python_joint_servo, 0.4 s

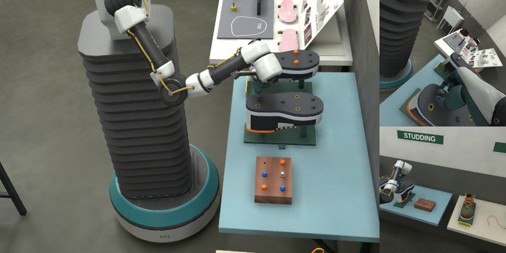R joints 24 31 97 73 -112 -69, 435 -293 182, 0 0 -100, -2 100 0, 11, tips 15 29 124, 15 66 125, 7 43 74, -10 40 66, -22 39 60. Torso joints 441. Base. Camera 264 -1600 1338, -4 71 -70, 100 -2 -8
arm.servo_j([0.417, 0.538, 1.688, 1.271, -1.949, -1.206])
arm.gripper.move(0.011)
arm.move_thumb(0.015, 0.029, 0.124)
arm.move_index(0.015, 0.066, 0.125)
arm.move_middle(0.007, 0.043, 0.074)
arm.move_ring(-0.010, 0.040, 0.066)
arm.move_little(-0.022, 0.039, 0.060)
torso.move(0.441)
base.move(0.000, 0.000, 0.000)

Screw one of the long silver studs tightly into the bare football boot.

arm.servo_j([0.383, 0.565, 1.728, 1.281, -1.880, -1.122])
arm.gripper.move(0.005)
arm.move_thumb(0.015, 0.031, 0.124)
arm.move_index(0.015, 0.059, 0.125)
arm.move_middle(0.007, 0.043, 0.075)
arm.move_little(-0.021, 0.039, 0.060)
